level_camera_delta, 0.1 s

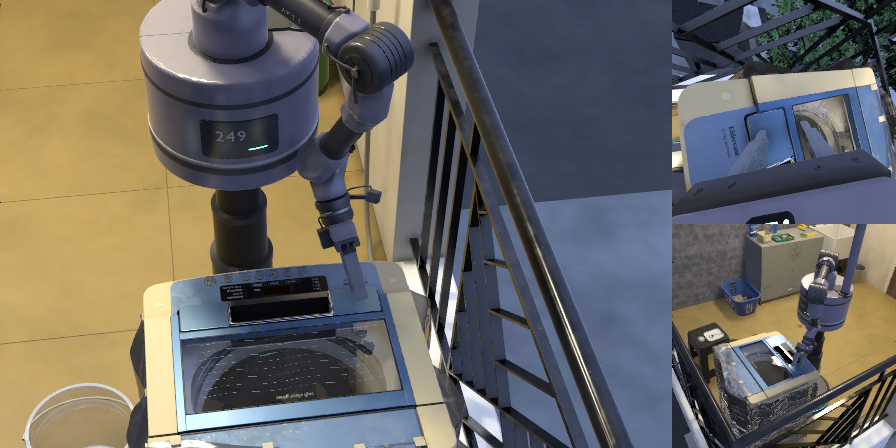R 77 1620 1464, 29 82 -49, 12 -54 -83, 56. Camera 2524, 1 70 71, 100 -2 0

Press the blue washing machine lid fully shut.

R502514492500500500500
